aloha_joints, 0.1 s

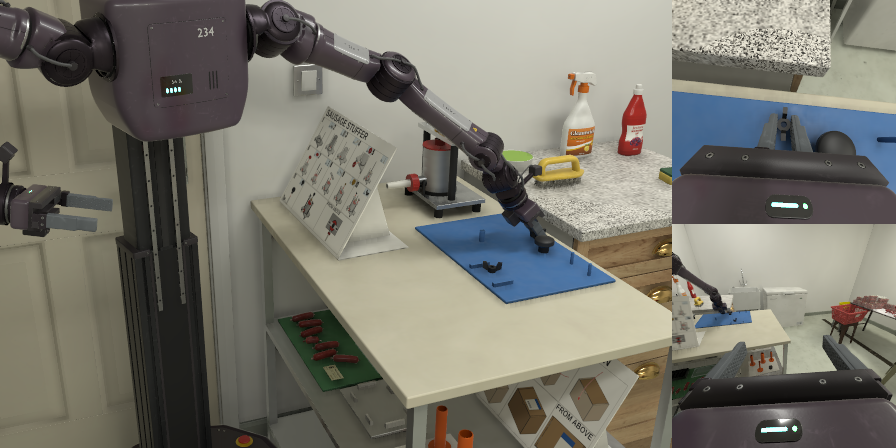R joints -14 118 -63 124 63 41 -113, 340 -282 336, 54 83 -14, 84 -53 12, 110. L joints 29 65 -69 33 -24 -12 -44, 352 817 26, 15 60 -79, 97 -24 0, 18. Torso joints 909. Base. Camera 1532 -673 821, -74 54 -39, 59 81 0
[0.510, 1.136, -1.201, 0.582, -0.417, -0.210, -0.764, 0.16, -0.249, 2.061, -1.093, 2.168, 1.103, 0.712, -1.968, 1.00, 0.909, 0.000, 0.000, 0.000]

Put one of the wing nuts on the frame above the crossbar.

[0.473, 1.268, -1.170, 0.777, -0.480, -0.272, -0.669, 0.09, -0.250, 2.061, -1.095, 2.168, 1.105, 0.713, -1.969, 1.00, 0.909, 0.000, 0.000, 0.000]
